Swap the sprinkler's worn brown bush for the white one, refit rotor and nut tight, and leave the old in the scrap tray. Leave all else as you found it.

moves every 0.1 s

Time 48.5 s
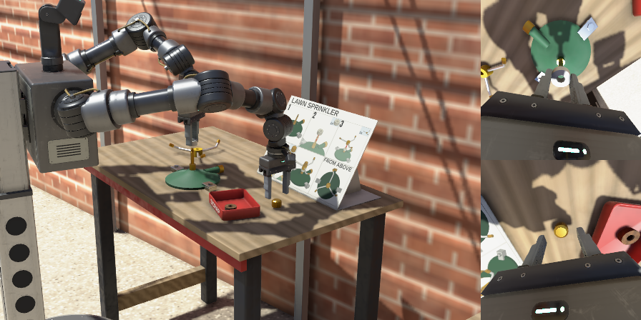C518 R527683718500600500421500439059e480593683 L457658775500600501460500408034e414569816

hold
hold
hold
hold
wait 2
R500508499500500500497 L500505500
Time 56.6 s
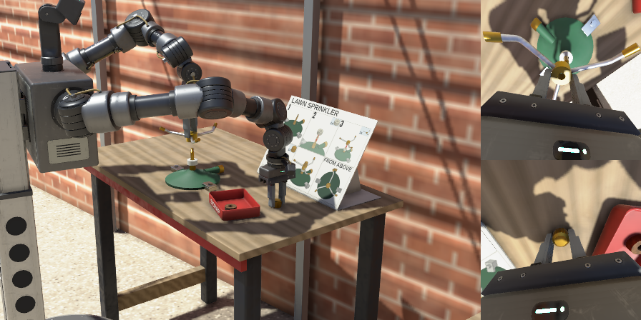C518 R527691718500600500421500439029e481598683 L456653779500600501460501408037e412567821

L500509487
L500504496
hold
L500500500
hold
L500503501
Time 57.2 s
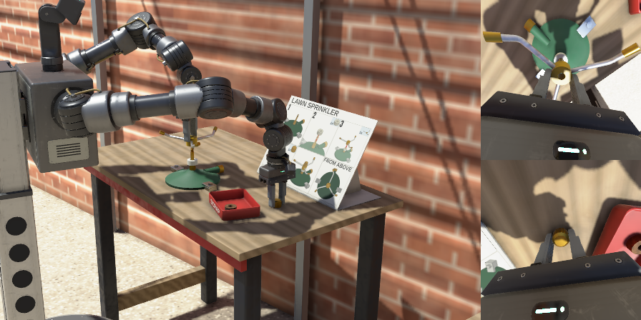C518 R527691718500600500421500439029e481598683 L456655776500600500460500408037e414569819

L500507501
L501512501
L501514500
L500517500
L499521500
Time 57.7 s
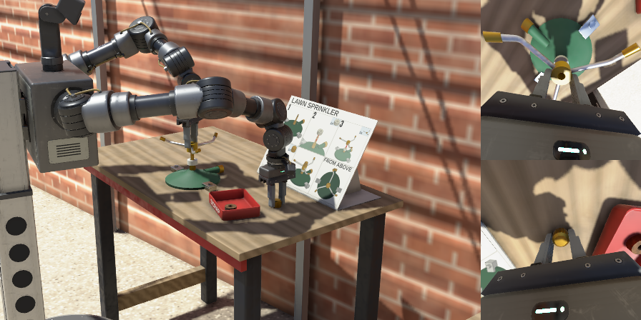C518 R527691718500600500421500439029e481598683 L456661776500600500460500408037e416573819

L499521501
L500518500
L500511500
L500507500
L500504500500500500518
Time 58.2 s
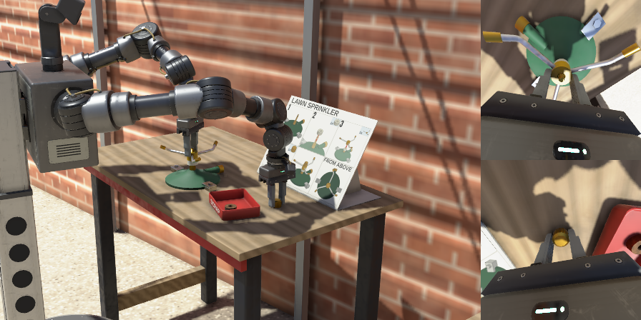C518 R527691718500600500421500439029e481598683 L456668776500600500460500408037e418578820

hold
hold
hold
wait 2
R500489500 L500488500
R500476500 L499477501e493482498
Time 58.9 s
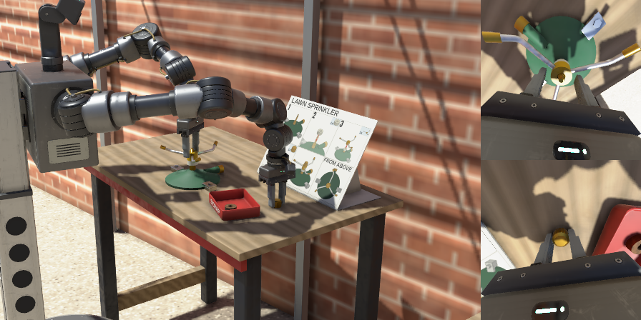C518 R527690718500600500421500439029e481597683 L456668776500600500460500408055e418578820

R499457501 L497463505
R497445501 L491460511500500500505
R494438505500498500500 L481466525
R489439510500495500500 L471480539500500500510
R480445518499490500500e486459505 L464491551e475487554
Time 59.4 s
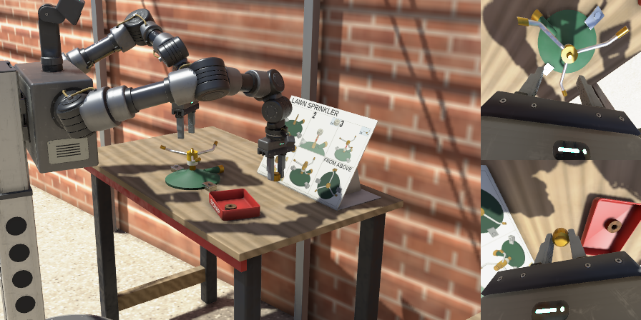C518 R525666719500600501422500437029e477583682 L450653784500600500460500408065e410567829

R470453526499485500500e484458506 L462496555500500500504
R459468534499479501500e486467508 L461497555
R452483538500476501500e490478507 L461498554500500501505
R449495542500474501500 L461498554
R449501543501474500500 L462498554500500501504
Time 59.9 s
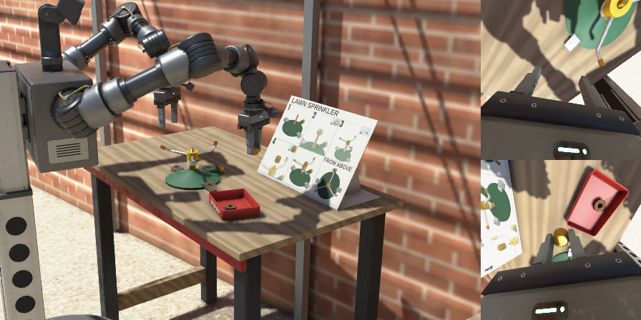C518 R507652735500600499447500415029e471568686 L432651809501600500460500408074e394564855

R449503543501474501500 L462498553
R448502543500474501500 L464499550e455497538
R448502543500474501500 L470499540e461495527
R448502543500474500500 L479499529
R448502543501474500500 L489499515
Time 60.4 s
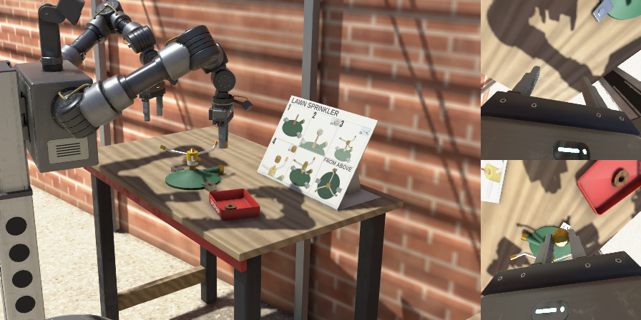C518 R482654755500600499487499401029e469565697 L417651830500600500460500408078e375563872

R449502542501474500500 L496500506501500500503
R450503541500475501500
R453505539500476501500 L500500499
R464509530500482501500
R477512519501488500500e494503522
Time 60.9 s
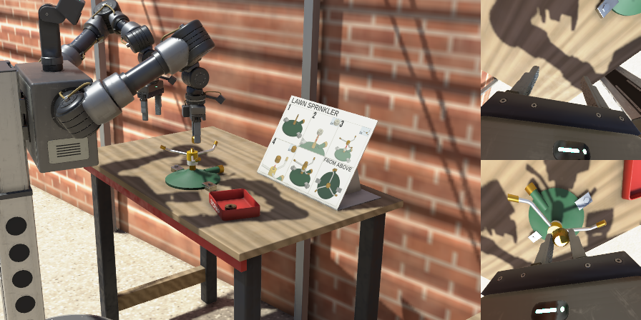C518 R460656773500600499526499403029e464564715 L416651832501600500460501408081e374563873

R490510508
R497504502
hold
hold
hold
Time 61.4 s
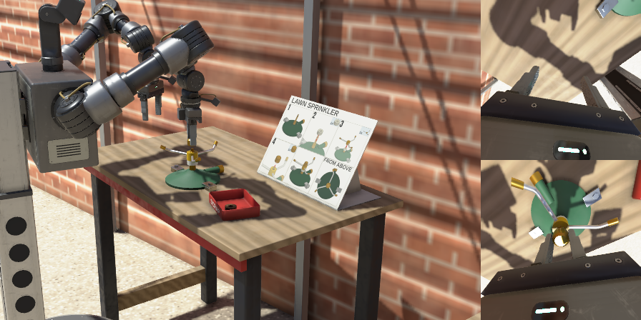C518 R457659775500600500530500405029e464565718 L416650832500600500460501408081e374563873

R500503500499496500500
R501506500500492500500
R500509500500493500500
R500509500
R500509500
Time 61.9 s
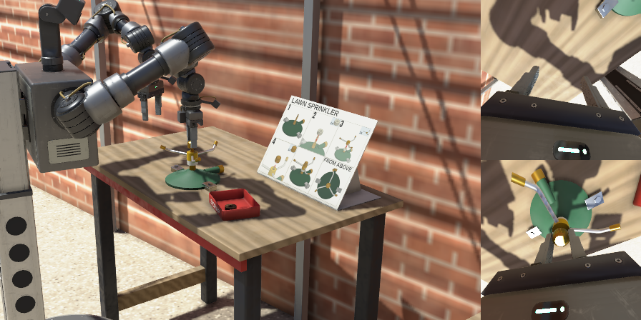C518 R457661775500600500537500407029e464566719 L416651832500600500460501408081e374563873

R500508500500504500500
R500505500500523500500
R500502500500545500500
R500502500500561500500
R500502500500565500500
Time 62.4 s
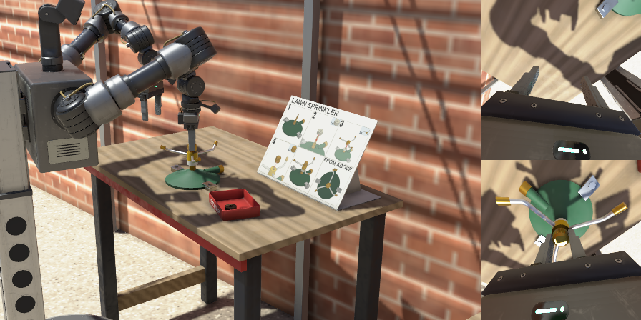C518 R457663775500600500492500400029e466570719 L416650832501600500460501408081e374563873

R500502500500566500500
R500502500500566500500e505510499
R500502500500566500500
R499502500500566500500e500501500
R500502500500565500500
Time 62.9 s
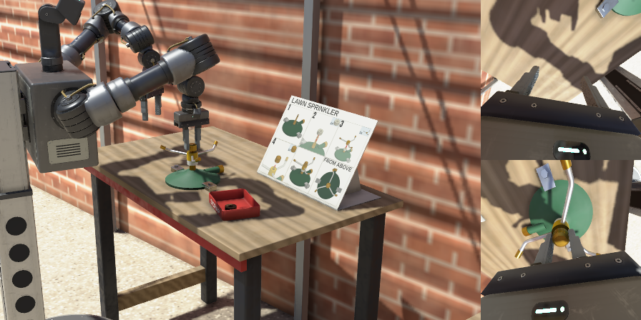C518 R457663775500600500409500459029e468574718 L416651832500600500460501408081e374563873

R500502500500565500500e501502500
R500502500500566500500e500500500
R500502500500565500500e499498501
R500502500500565500500
R500502500500565500500e501502500
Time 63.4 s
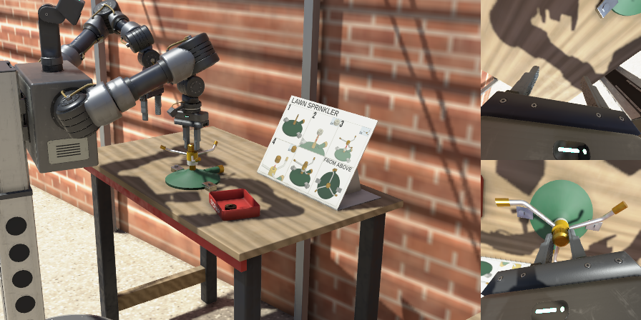C518 R457663775500600500419500558029e468573718 L416650832501600500460501408081e374563873

R500502500500565500500e499499501
R500502500500566500500
R500502500500566500500e501502500
R500502500500566500500e500500501
R500502500500566500500
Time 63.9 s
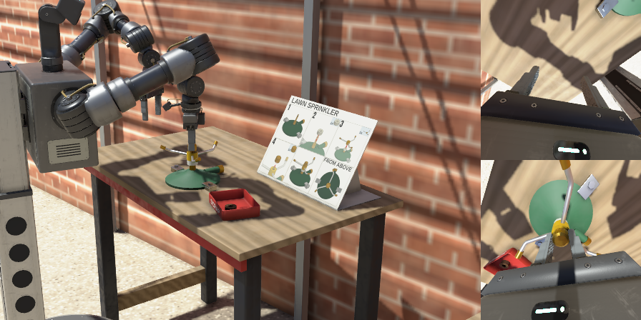C518 R457663775500600500511500599029e468573718 L416650832501600500460501408081e374563873

R500502500500565500500e502503499
R500502500500566500500e499499500
R500502500500565500500
R500502500500565500500e502504500
R500502500500565500500e500500500
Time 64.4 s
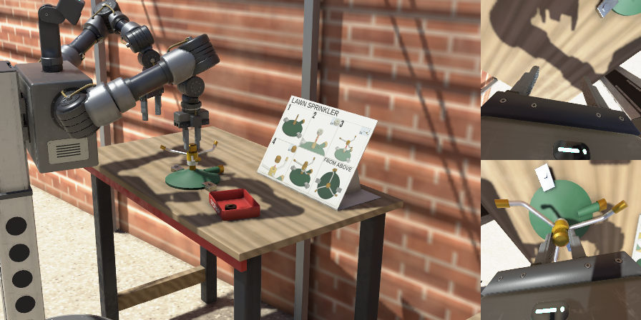C518 R457663775500600500592500540029e468574718 L416650832500600500460501408081e374563873

R500502500500565500500
R500502500500565500500e502504500
R500502500500565500500
R500502500500562500500e500500500
R500502499500543500500
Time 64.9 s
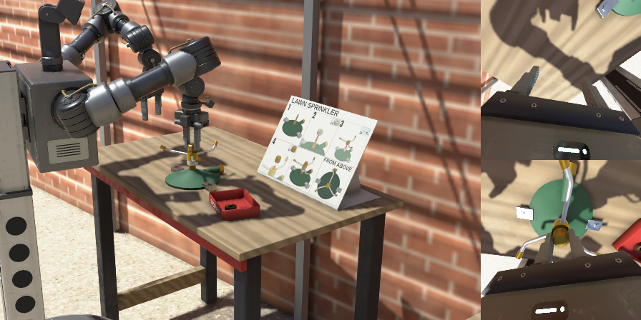C518 R457663775500600500581500441029e469575718 L416650832501600500460501408081e374563873

Re497495501
hold
R500502500500501500500
hold
hold
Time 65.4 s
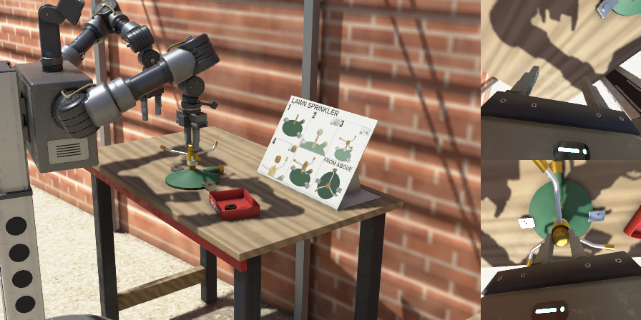C518 R457663775500600500569500428029e468574718 L416650832501600500460501408081e374563873

R500502500500500500510
hold
hold
hold
R499500499500487500500
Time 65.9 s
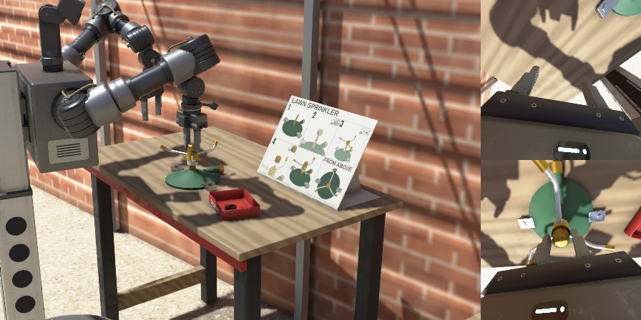C518 R457664776500600500569500428039e468574718 L416651832500600500460500408081e374563873

R499499499500463500500
R500499500500442500500e495490501
R500499500500433500500
R500500500500431500500e493487502
R500500500500431500500
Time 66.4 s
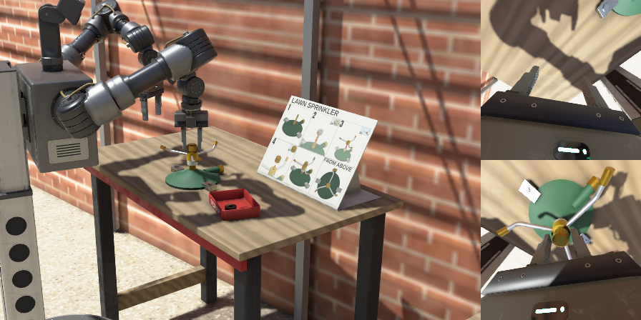C518 R457664775500600500599500515039e466570719 L416650832500600500460501408081e374563873

R500500500500431500500
R500499500500430500500e492488502
R500499500500430500500
R500499500500431500500
R499500499500432500500e492488503
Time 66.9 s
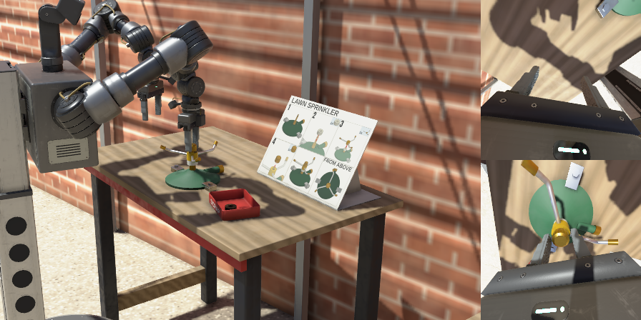C518 R457664775500600500529500596039e463565720 L416650832500600500460501408081e374563873

R500500500500431500500
R500499500501432500500
R500499500501431500500e490489503
R500499499500431500500
R500500500500431500500
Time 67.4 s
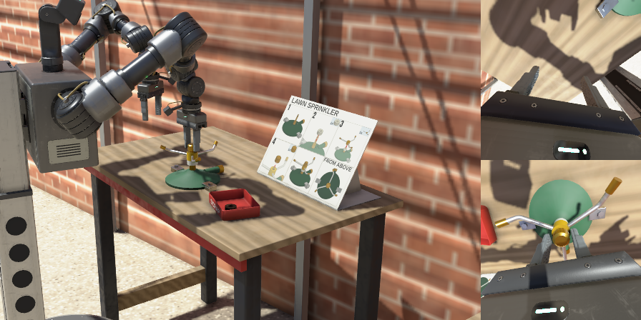C518 R457664775500600500427500568039e458559721 L416651832500600500460501408081e374563873

R499499500500431500500e497496502
R500500500500431500500
R500500500500430500500e499499500
R500500500500430500500e499500500 L500500500
R500499500500431500500
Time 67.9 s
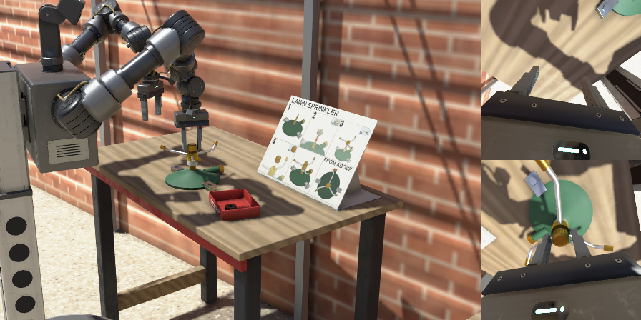C518 R457664775500600500407500463039e457558722 L416651832500600500460500408081e374563873

R500499500500431500500e501500499
R500500500500444500461
R500500500500468500500
hold
R500500499500498500500
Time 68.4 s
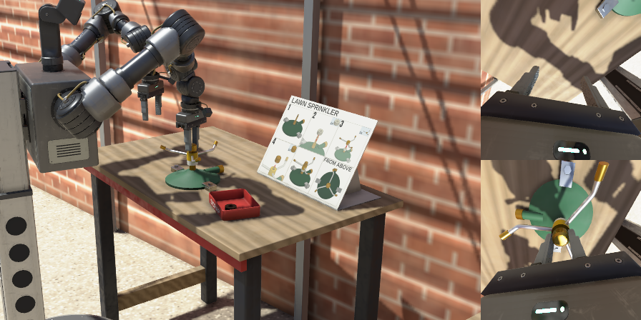C518 R457663775500600500446500416029e457558722 L416650832500600500460501408081e374563873

R500500499500514500500
R500500499500537500500
R500500499500558500500
R500500499500568500500
R500500499500570500500e509510496
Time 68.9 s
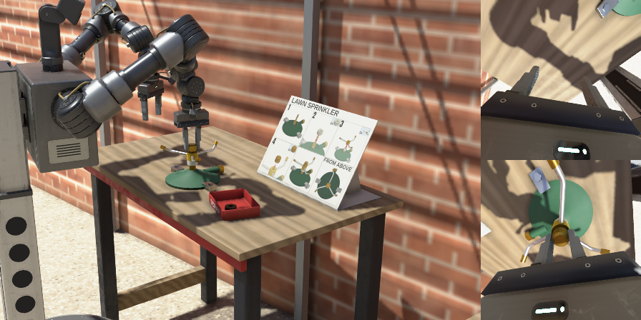C518 R457663776500600500403500474029e460561721 L416651832500600500460500408081e374563873

R500500499500569500500
R500500499500569500500
R500500499500569500500
R500500499500569500500e507510497
R499500499500568500500
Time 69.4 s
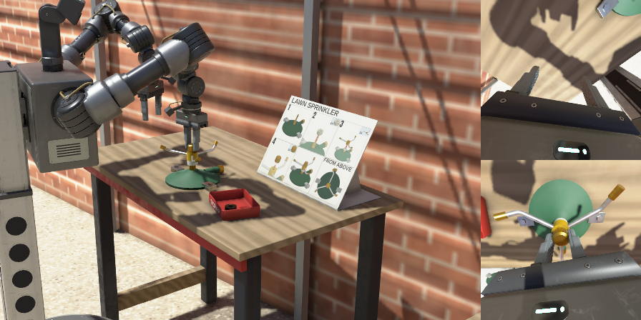C518 R457664775500600500435500576029e464566719 L416651832500600500460500408081e374563873

R499500499500568500500
R499500499500569500500
R499500500500569500500e506510499
R499500500500569500500
R499500500500570500500
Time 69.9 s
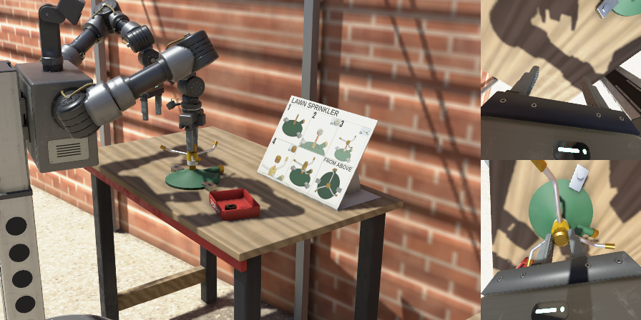C518 R457664775500600500540500592029e467571718 L416650832501600500460501408081e374563873

R499500500500569500500e505510499
R499500500500570500500e502503499
R499500500500570500500e499498500
R499500500500569500500
R500500500500569500500e500499499
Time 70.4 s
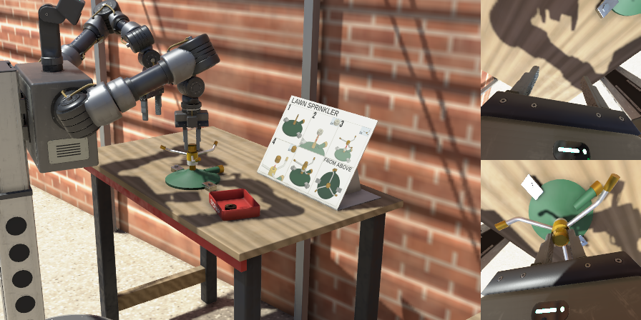C518 R457664775500600500600500503029e468574718 L416651832500600500460501408081e374563873

R500500500500568500500e499498500
R500500500500569500500
R500500500500556500500
R500500500500532500500
hold
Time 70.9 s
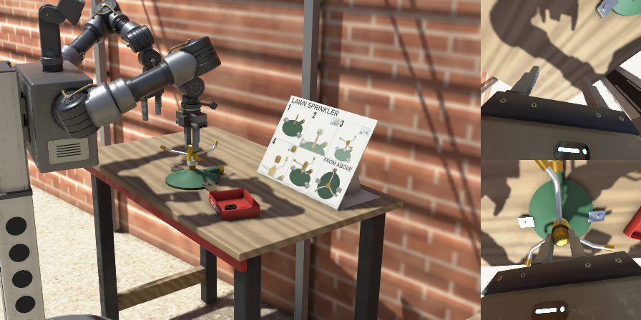C518 R457664775500600500570500428029e469575718 L416650832500600500460501408081e374563873

hold
hold
R500500500500500500510
hold
hold
hold
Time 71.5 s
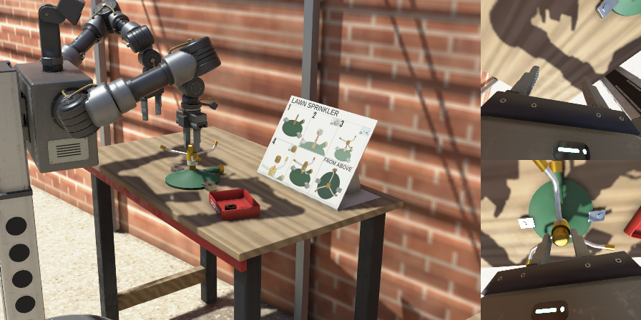C518 R457664775500600500569500428039e469575718 L416650832500600500460501408081e374563873

R500499500500487500500
R500499500500463500500e496491501
R500500500500442500500
R499500500500433500500
R499500500500431500500e494489501
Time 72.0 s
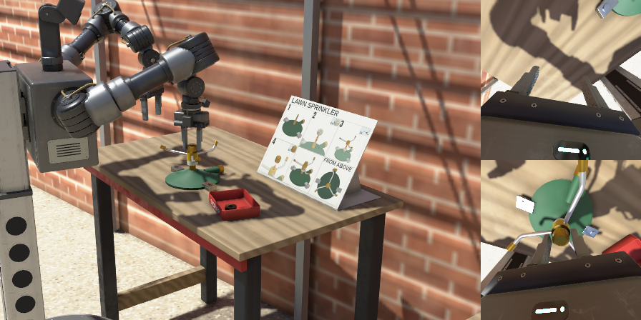C518 R457664775500600500598500481039e468573718 L416650832501600500460501408081e374563873

R500499500500430500500
R500499500500430500500
R500500500500431500500e493488502
R500500500500432500500
R500500500500432500500
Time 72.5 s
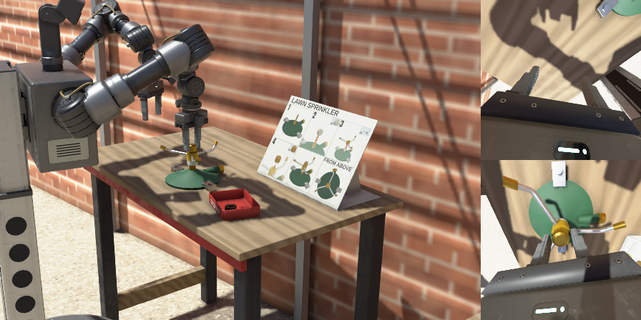C518 R457664775500600500559500581039e464567720 L416650832500600500460501408081e374563873

R500500500500431500500e492488502
R500500499500430500500
R500499499500430500500
R499499500501431500500e491489503
R500500500501431500500
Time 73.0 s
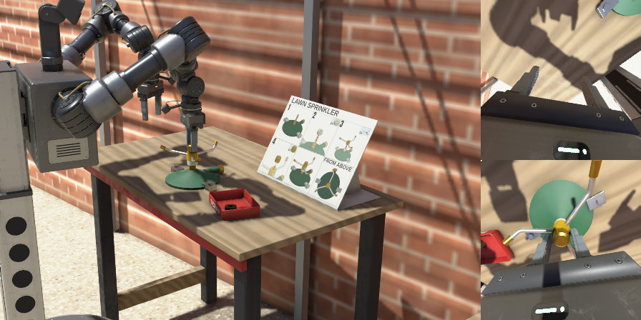C518 R457664775500600500453500588039e460562721 L416650832500600500460501408081e374563873

R500500500500430500500
R500500500500431500500e490490505
R500499500500431500500e495495502
R500500500500432500500
R500500500500431500500e499499500
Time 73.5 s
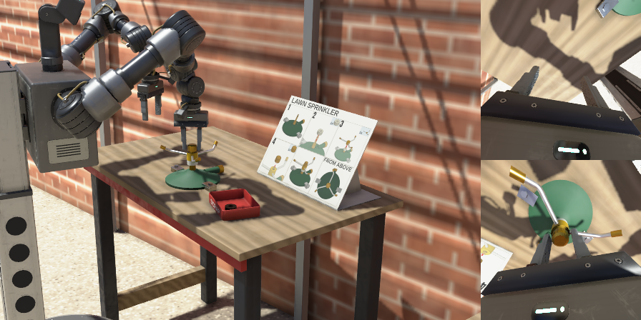C518 R457664775500600500400500496039e457558722 L416650832500600500460501408081e374563873

R501500500500430500500e500500500
R500500500500431500500
R500500500500445500461e500500500
R500500500500469500500
hold
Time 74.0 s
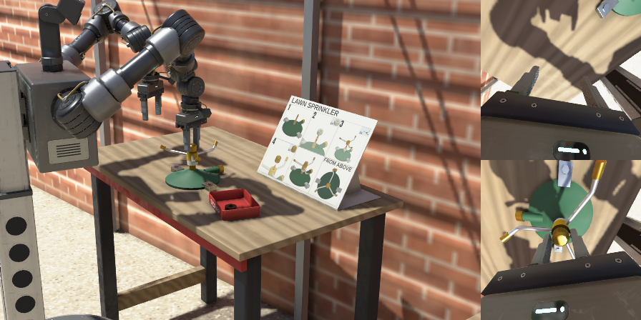C518 R457664775500600500445500417029e457558722 L416650832501600500460501408081e374563873

hold
hold
hold
R500500499500513500500
R500500499500537500500
R500500499500558500500
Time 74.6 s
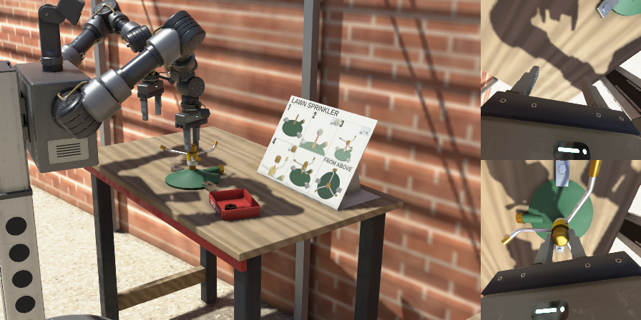C518 R457664775500600500432500427029e458559722 L416650832501600500460500408081e374563873

R500500499500568500500
R500500499500570500500e509510496
R500500499500569500500
R500500499500569500500
R500500499500569500500
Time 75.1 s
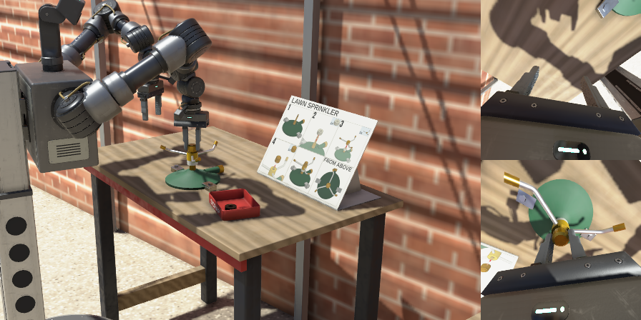C518 R457664776500600500404500529029e462564720 L416650832501600500460500408081e374563873

R500500499500569500500e507510497
R499500499500570500500
R499500499500570500500
R499500499500570500500e507510498
R499500499500569500500
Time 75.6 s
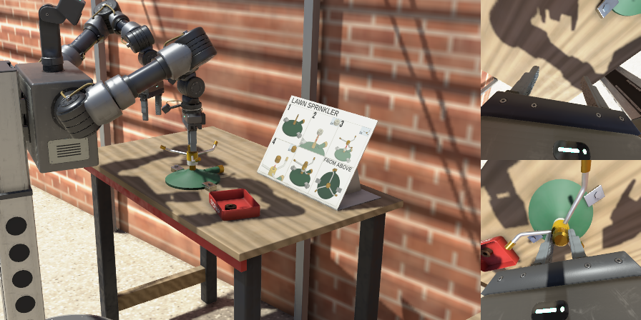C518 R457664775500600500485500599029e466570719 L416650832500600500460500408081e374563873

R499500500500568500500
R499500500500568500500
R499500500500569500500e505510499
R499500500500569500500e501503500
R499500500500570500500e499498500
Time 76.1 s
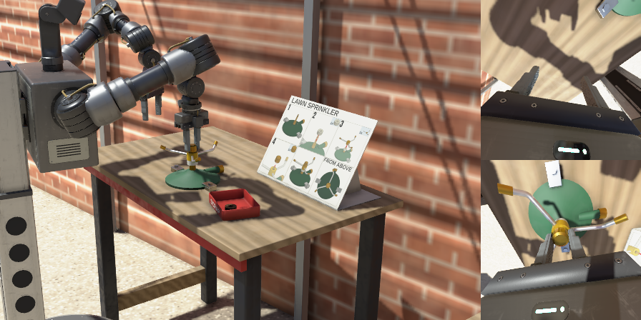C518 R457664775500600500582500557029e468574718 L416650832500600500460501408081e374563873

R499500500500570500500
R499500500500569500500e501502499
R500500500500569500500e499499500
R500500500500569500500
R500500500500555500500
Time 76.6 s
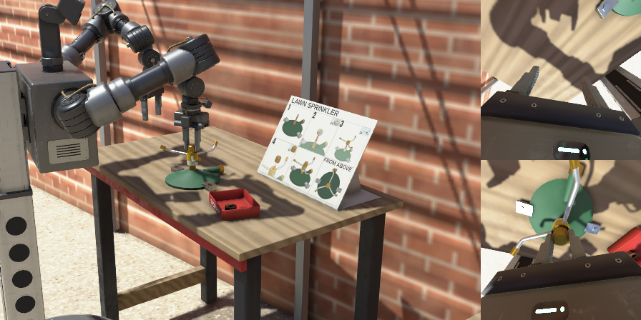C518 R457664775500600500587500450029e468574718 L416650832500600500460501408081e373563873

R500500500500532500500
hold
hold
hold
R500500500500500500510
hold
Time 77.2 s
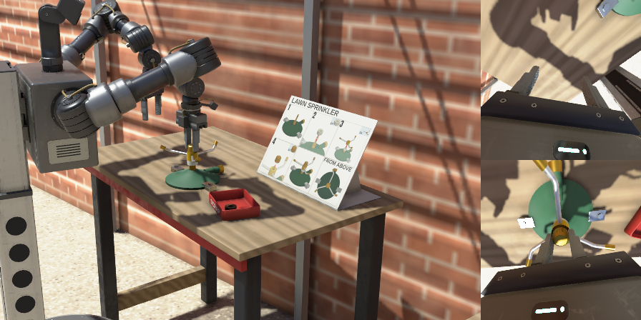C518 R457664775500600500569500428029e469576718 L416650832501600500460501408081e373563873

hold
hold
hold
hold
R500499500500486500500e498494500
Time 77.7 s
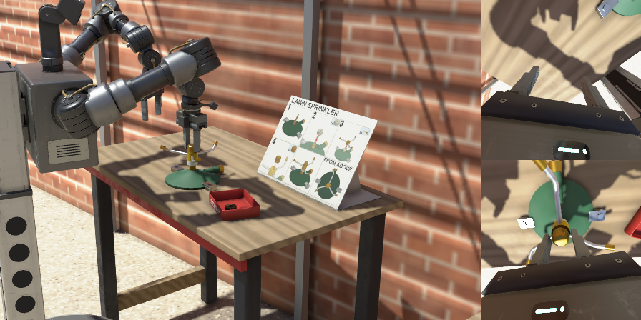C518 R457664775500600500569500428039e469576718 L416650832500600500460501408081e373563873

R500499500500462500500
R500499500500442500500
R500500500500433500500e494489501
R500500500500431500500
R500500500500431500500
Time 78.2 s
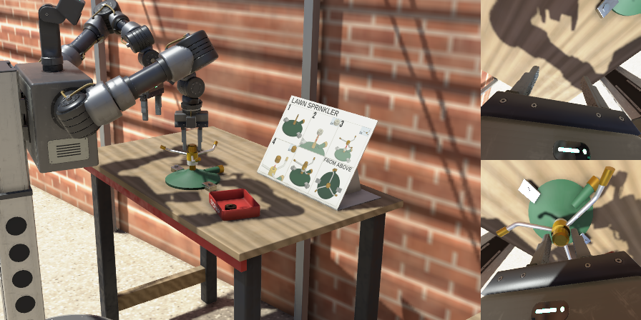C518 R457664775500600500599500514039e467571719 L416651832500600500460501408081e374563873

R500499500500431500500e493488501
R500500500500430500500
R500500500500431500500e492486502
R499500500500431500500
R500499500500430500500
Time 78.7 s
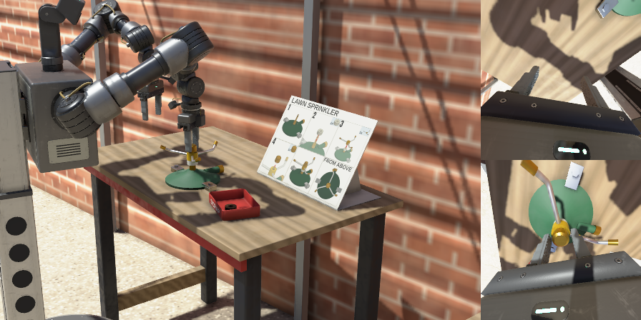C518 R457664775500600500529500596039e463566720 L416650832501600500460501408081e374563873

R500500499500431500500e492489502
R500500500500432500500
R500500500500431500500
R500500500500430500500e491488503
R500499500500431500500
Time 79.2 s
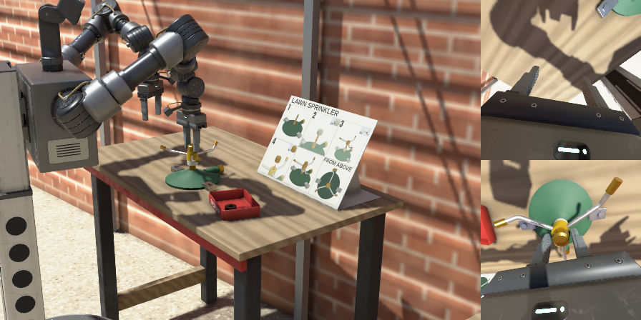C518 R457664775500600500426500568039e460561721 L416650832500600500460501408081e374563873

R500499500500431501500
R500499500500431501500e496496501
R500500499500431500500
R500500500501431500500e501501499
R500500500500431500500
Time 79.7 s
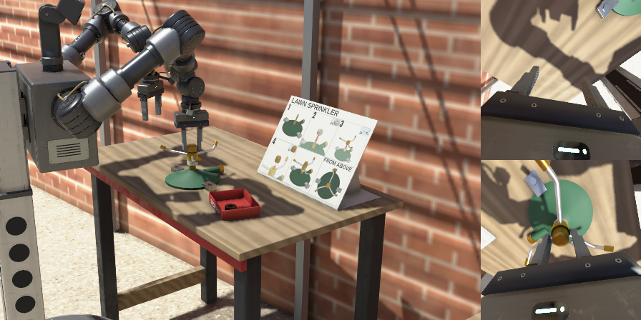C518 R457664775500600500407500463039e457558722 L416650832500600500460501408081e374563873

R500500500500431500500e501501499
R500500500500444500461e503503499
R500500500500468500500
hold
hold
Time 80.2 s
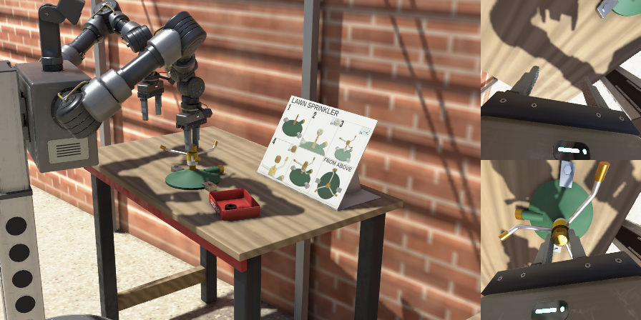C518 R457664775500600500446500416029e458559722 L416650832501600500460501408081e374563873

R500500500500514500500
R500500500500537500500
R500500500500558500500
R500500500500567500500
R500500500500569500500
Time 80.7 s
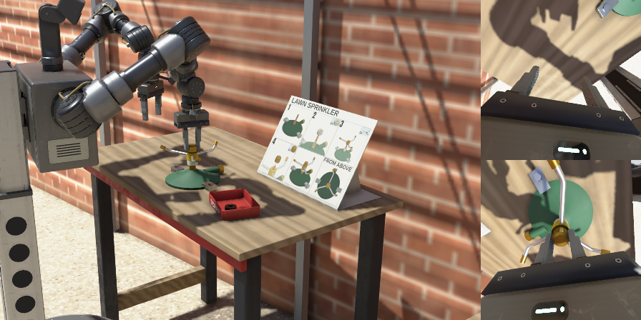C518 R457664775500600500404500473029e461562721 L416650832500600500460501408081e374563873

R500500500500569500500e508510496
R500500500500570500500
R500500500500570500500
R500500500500569500500e507511497
R500500500500569500500
